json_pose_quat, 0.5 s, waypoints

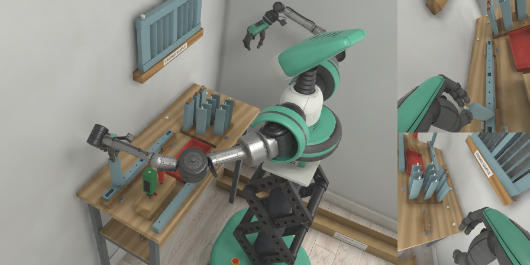R 398 -480 319, 0 0 -100, 70 72 0, 37, tips 14 21 124, 24 73 125, 6 74 126, -10 40 66, -22 39 60. L 565 427 217, -5 1 -100, -53 85 4, 16, tips 15 -31 124, 23 -62 125, 5 -62 124, -10 -40 67, -22 -39 60. Base. Camera -171 1174 1291, 33 -66 -68, -86 -50 6
{"right": {"position": [0.398, -0.480, 0.319], "rotation": [0.002, 0.377, 0.926, -0.001], "gripper": 0.037, "thumb": [0.014, 0.021, 0.124], "index": [0.024, 0.073, 0.125], "middle": [0.006, 0.074, 0.126], "ring": [-0.010, 0.040, 0.066], "little": [-0.022, 0.039, 0.060]}, "left": {"position": [0.565, 0.427, 0.217], "rotation": [0.022, 0.276, -0.961, -0.013], "gripper": 0.016, "thumb": [0.015, -0.031, 0.124], "index": [0.023, -0.062, 0.125], "middle": [0.005, -0.062, 0.124], "ring": [-0.010, -0.040, 0.067], "little": [-0.022, -0.039, 0.060]}, "base": [0.000, 0.000, 0.000]}

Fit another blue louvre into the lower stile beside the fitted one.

{"right": {"rotation": [0.002, 0.375, 0.927, -0.001], "gripper": 0.038, "little": [-0.021, 0.039, 0.060]}, "left": {"position": [0.542, 0.367, 0.257], "rotation": [0.023, 0.276, -0.961, -0.014], "little": [-0.021, -0.039, 0.060]}}
